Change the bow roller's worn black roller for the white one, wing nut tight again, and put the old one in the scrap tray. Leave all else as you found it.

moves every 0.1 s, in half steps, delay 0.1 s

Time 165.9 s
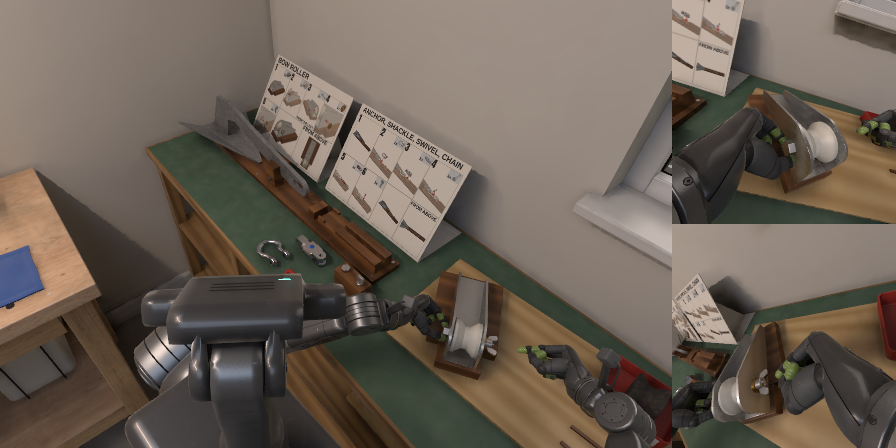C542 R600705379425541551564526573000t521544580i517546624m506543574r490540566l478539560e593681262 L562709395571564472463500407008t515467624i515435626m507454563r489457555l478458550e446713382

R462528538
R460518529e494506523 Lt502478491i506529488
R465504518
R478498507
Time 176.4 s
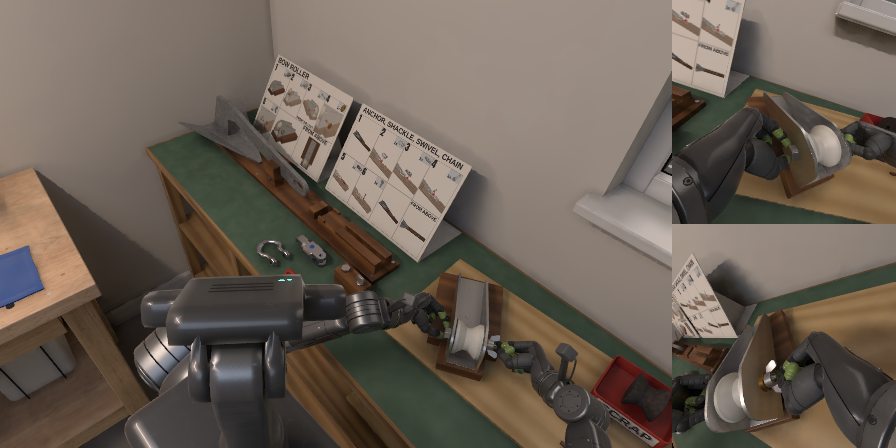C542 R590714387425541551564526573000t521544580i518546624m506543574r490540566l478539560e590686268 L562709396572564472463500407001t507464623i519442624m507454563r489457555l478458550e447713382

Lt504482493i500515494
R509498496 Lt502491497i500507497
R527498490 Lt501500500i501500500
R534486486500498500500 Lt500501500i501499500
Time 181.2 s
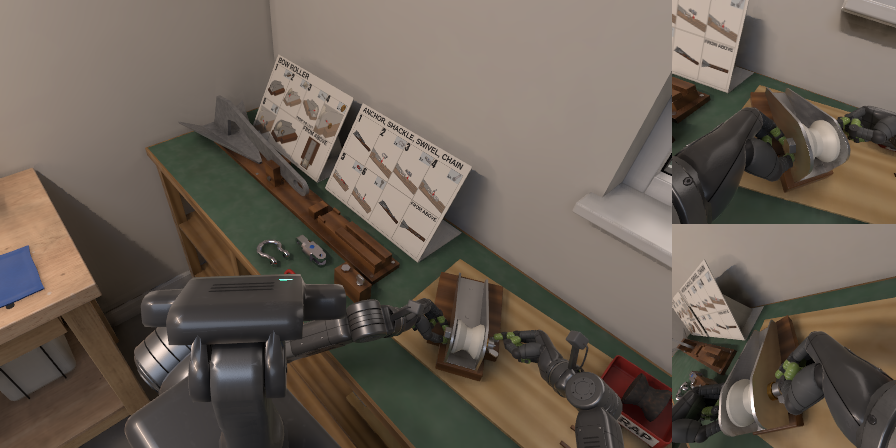C542 R591708389422540548560526576000t521544580i517546624m506543574r490540566l478539560e591684272 L562710394572565475468499405005t515466622i515436624m506455562r490458556l478458551e448715379

R500504502i499504501
R501506504
R501508502
R500510502
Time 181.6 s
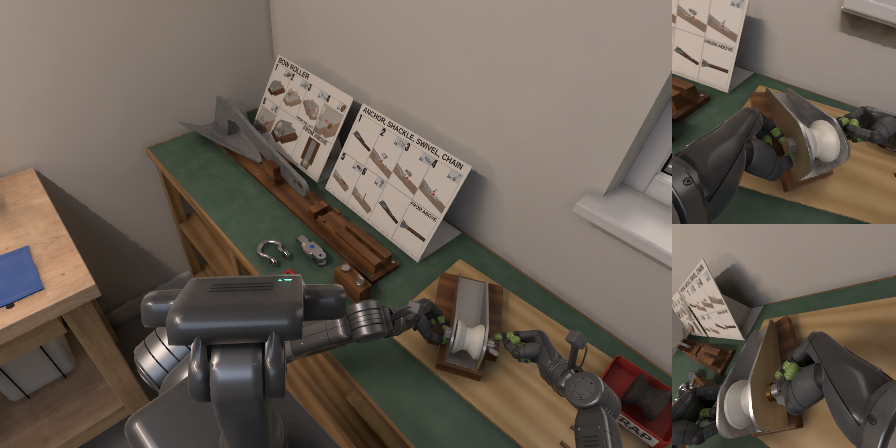C542 R592709390422540548560526576000t521544580i518545623m506543574r490540566l478539560e590685273 L562710394572565475468499405005t516466622i515436624m506455562r490458556l478458551e448715379

R498512500
R499512498
R497512495
R497512495i498506502
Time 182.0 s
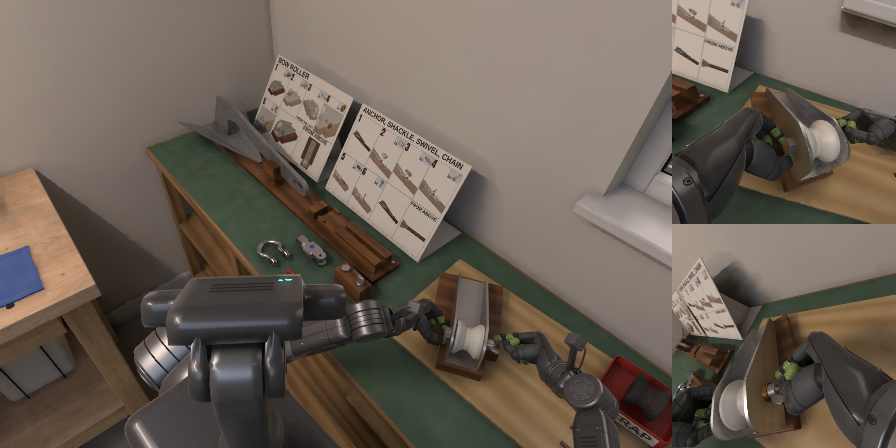C542 R592711390422540548560526576000t521543580i518545624m506543574r490540566l478539560e590685273 L562711394572565475468499405005t515466622i515436624m506455562r490458556l478458551e449715379

R495512495i498507502
R496514493
R494514490i498508502
R500496502 L499498498500500500500
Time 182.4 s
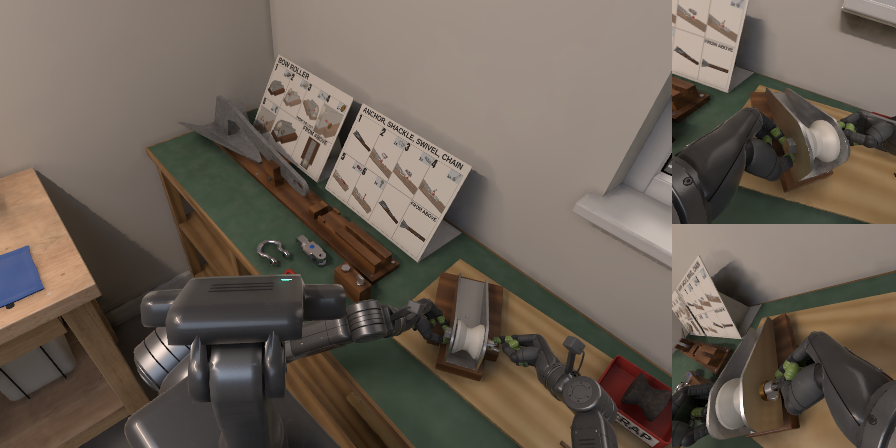C542 R592712389422540548560525576000t521544580i517546624m506543574r490540566l478539560e589686273 L562711394572565475468499405005t515466622i515436624m506455562r490458556l478458551e448715379

Ri498508502
Ri498508502
Ri500501500
Ri500499500
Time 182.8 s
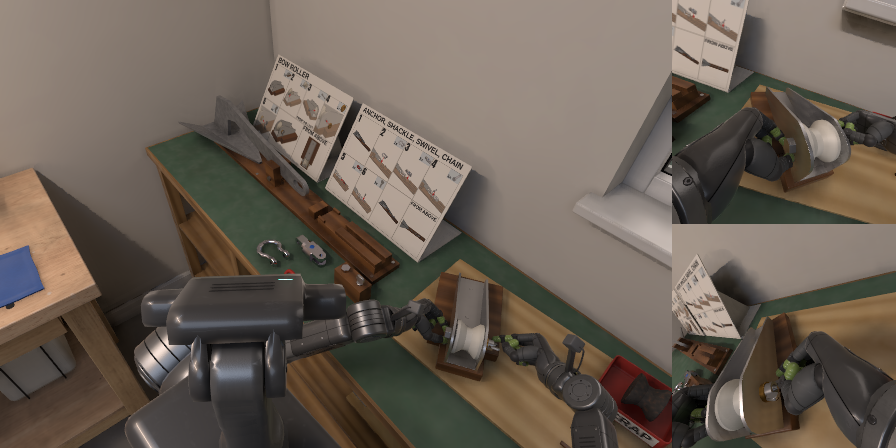C542 R592712390422540548560526576000t521544580i517550625m506543574r490540566l478539560e589686274 L562711394572565475468499405004t516465622i515437624m506455562r490458556l478458551e449715379

Ri500498500
R499498498 L498494500
R497500495
R496502491 L500492502
R496506491 L500490502
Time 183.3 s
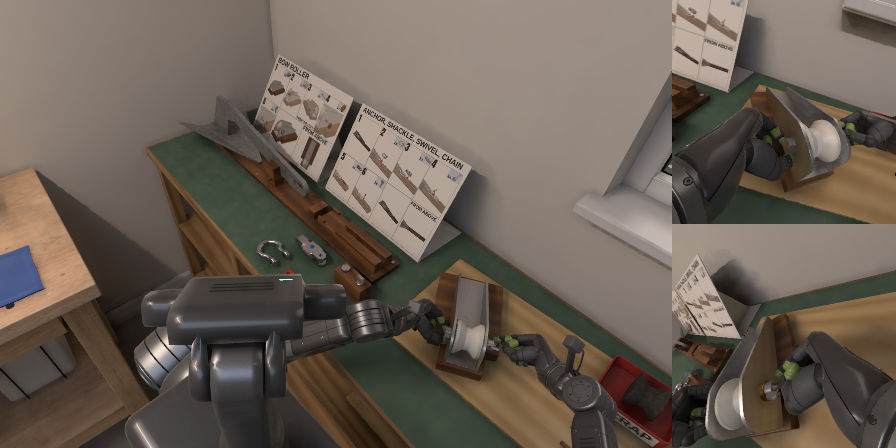C542 R592712389422540548560526576000t521544580i517547624m506543574r490540566l478539560e589686273 L563711394571565475468499405004t515465622i515437624m506455562r490458556l478458551e449715379

R496510491 L500488502
R495514488 L501488504
R495512488 L501486504
R496510491 L501484504t504475490i505525490r500499500
